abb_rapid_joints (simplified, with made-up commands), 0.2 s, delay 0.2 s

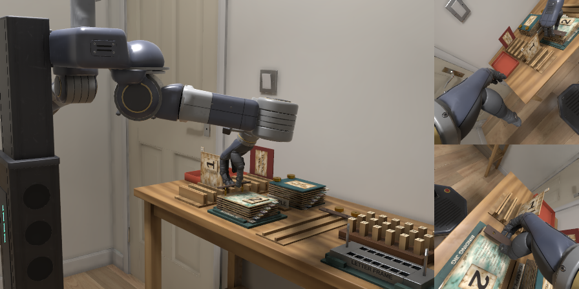R joints 35 81 -93 87 102 -67 -49, 457 -70 78, 3 -15 -99, -11 98 -15, 18, tips 15 29 124, 23 62 125, 6 61 125, -10 41 59, -22 42 51. L joints 88 79 -46 131 98 -103 27, 307 276 259, -12 0 -99, -96 24 12, 96, tips 15 12 123, 21 -106 124, 4 -106 125, -13 -107 122, -28 -104 102. Torso joints 568. Base. Camera -396 -1170 443, 57 80 -18, 81 -58 2
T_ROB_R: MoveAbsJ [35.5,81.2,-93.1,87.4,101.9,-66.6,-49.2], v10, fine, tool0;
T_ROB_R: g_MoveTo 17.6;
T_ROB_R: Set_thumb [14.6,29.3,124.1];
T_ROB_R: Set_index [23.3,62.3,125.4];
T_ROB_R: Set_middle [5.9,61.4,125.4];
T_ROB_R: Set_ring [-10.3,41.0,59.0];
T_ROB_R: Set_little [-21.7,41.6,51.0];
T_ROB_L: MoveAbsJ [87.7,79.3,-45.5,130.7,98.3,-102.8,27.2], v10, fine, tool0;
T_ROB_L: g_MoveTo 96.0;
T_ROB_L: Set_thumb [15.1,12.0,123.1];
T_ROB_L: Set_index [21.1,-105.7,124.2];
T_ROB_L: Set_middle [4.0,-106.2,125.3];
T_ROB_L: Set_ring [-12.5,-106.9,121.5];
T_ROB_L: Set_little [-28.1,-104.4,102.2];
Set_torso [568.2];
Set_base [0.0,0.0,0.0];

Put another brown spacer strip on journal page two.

T_ROB_R: MoveAbsJ [35.2,80.2,-93.6,86.8,101.1,-66.0,-49.5], v30, fine, tool0;
T_ROB_R: g_MoveTo 2.9;
T_ROB_R: Set_thumb [15.2,41.3,121.0];
T_ROB_R: Set_index [22.8,56.2,123.3];
T_ROB_R: Set_middle [5.7,55.1,123.0];
T_ROB_R: Set_ring [-10.6,41.4,59.2];
T_ROB_R: Set_little [-21.0,40.8,51.6];
Set_base [-0.2,0.1,0.0];
